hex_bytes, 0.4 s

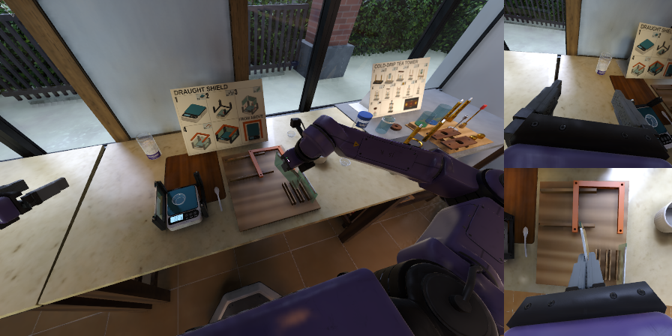R 120 428 381, -20 91 37, 88 0 48, 6. L -555 362 255, -6 42 90, 100 0 7, 94. Base. Head -16 49. Camera 592, 0 75 66, 100 0 0

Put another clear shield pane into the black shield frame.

AB04019259FB7EB3D8FFE800800800800800800000800800800800800
